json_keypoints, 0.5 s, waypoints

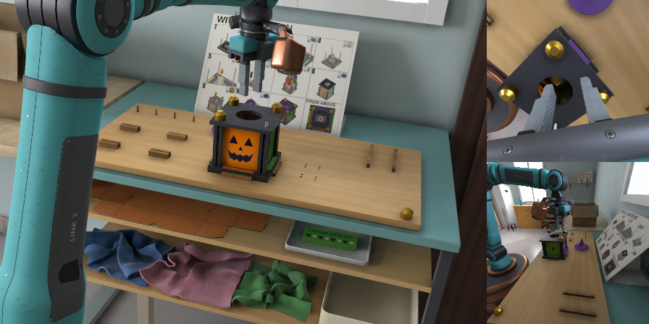R 749 -88 193, 0 0 -100, 90 -43 0, 34. Camera -421 -457 607, 86 27 -44, 33 -94 7
{"arm": {"points": [749.9, -87.6, 312.7, 725.3, -76.5, 192.7, 773.7, -99.5, 192.6]}}

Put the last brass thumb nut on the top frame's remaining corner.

{"arm": {"points": [708.8, -224.6, 293.8, 682.1, -231.9, 173.7, 736.8, -217.3, 173.9]}}
